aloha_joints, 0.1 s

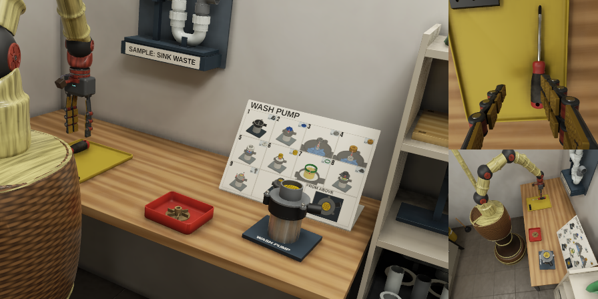R joints -22 35 34 74 -1 38 28, 621 237 101, -1 -1 -100, 9 100 -1, 54. Torso joints 309. Base. Camera -635 -738 666, 88 32 -36, 38 -92 11
[-0.384, 0.608, 0.587, 1.298, -0.012, 0.656, 0.487, 0.41, 0.309, 0.000, 0.000, 0.000]

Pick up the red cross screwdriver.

[-0.417, 0.649, 0.569, 1.253, 0.002, 0.671, 0.509, 0.41, 0.309, 0.000, 0.000, 0.000]
